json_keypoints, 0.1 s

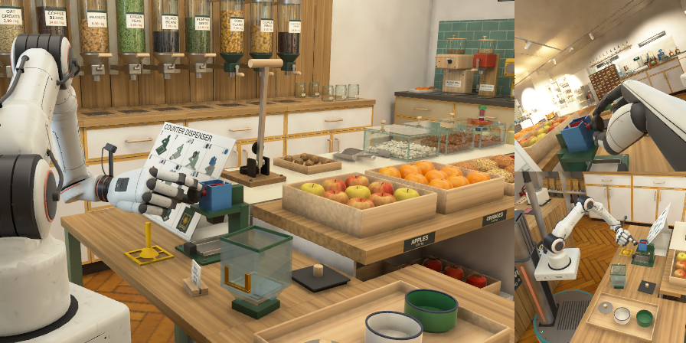R 616 163 162, 75 -58 -32, -45 -80 41, 15, tips 12 41 175, 35 90 178, 9 64 89, -14 61 80, -31 60 72. Base. Camera -333 -707 515, 79 56 -23, 58 -81 1
{"arm": {"points": [526.7, 232.4, 200.7, 624.0, 176.6, 154.6, 608.3, 148.5, 168.9], "thumb": [12.4, 40.6, 174.8], "index": [34.6, 90.3, 178.3], "middle": [9.2, 63.9, 88.9], "ring": [-14.1, 60.8, 79.7], "little": [-31.3, 59.8, 72.5]}, "base": [0.0, 0.0, 0.000]}

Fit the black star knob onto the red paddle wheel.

{"arm": {"points": [534.0, 229.2, 200.0, 628.2, 167.9, 156.8, 619.4, 151.9, 164.9], "thumb": [24.5, 76.7, 162.9], "index": [28.6, 54.7, 163.1], "middle": [9.2, 63.8, 88.5], "ring": [-14.6, 60.4, 79.2], "little": [-30.8, 59.8, 72.6]}, "base": [0.1, 0.0, 0.000]}
